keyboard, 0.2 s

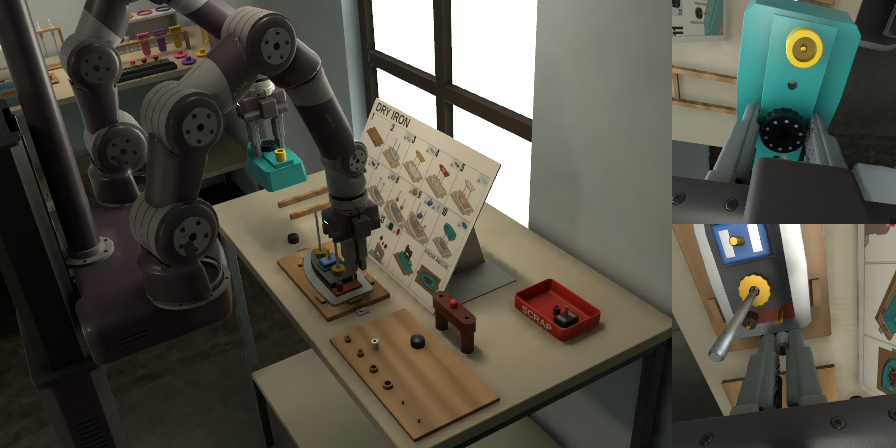R -39 761 1143, 0 100 -1, 89 0 46, 11. L -205 623 1407, 0 100 0, -89 0 -46, 42. Base. Camera 1664, -5 51 86, 100 10 0

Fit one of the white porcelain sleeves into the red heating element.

R> a4 f5 w6 x11 L> x10
